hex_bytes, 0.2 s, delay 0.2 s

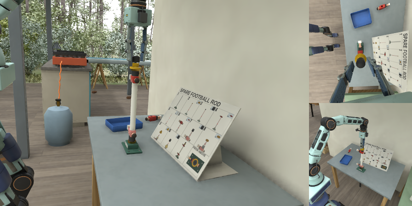R -73 40 977, 0 100 0, 86 0 51, 49. Base. Camera 453, 2 23 97, 100 -7 0

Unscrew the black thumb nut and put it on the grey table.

7FB7FD7FF7FE7FBCF1A43800800800
